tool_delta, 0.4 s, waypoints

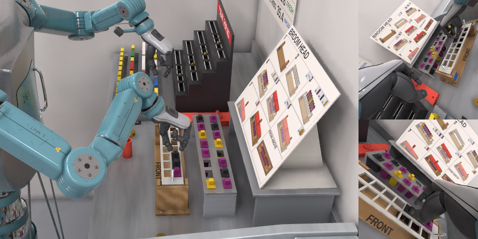R 4 782 1137, 1 100 2, 100 -1 2, 7, tips 15 30 124, 15 61 126, 7 45 63. L -48 697 1424, 0 100 0, -92 0 38, 9, tips 15 -30 125, 15 -63 125, 6 -44 74. Base. Camera 899, 1 52 85, 100 -2 0

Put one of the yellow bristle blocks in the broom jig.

R529551481500500500502t501500500i499502500m500499509 L499500499500500500501t500500500i500499500m500500501 B500500500
